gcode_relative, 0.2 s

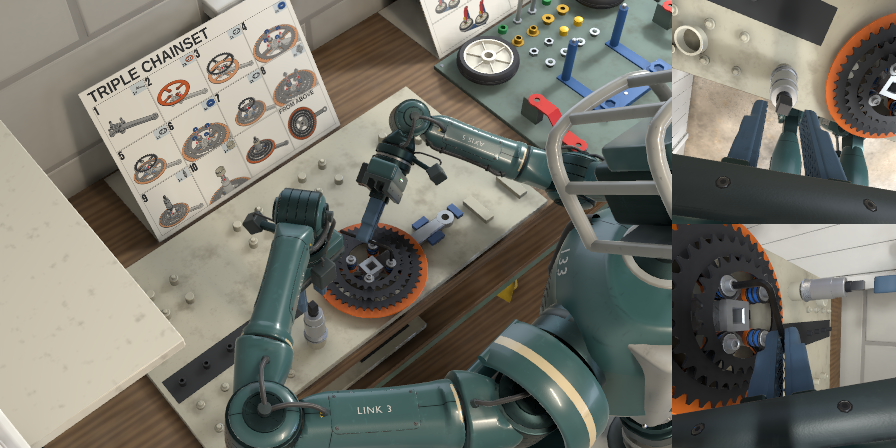R 469 67 91, -29 83 -47, -16 44 88, 4. L 420 235 155, 0 0 -100, 3 -100 0, 30. Base. Camera -152 691 1347, 43 -39 -81, -71 -70 -4

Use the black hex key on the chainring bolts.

T1 G91 G1 X0.0 Y0.0 Z-2.0 A0.0 B0.0 C0.0 S0.0
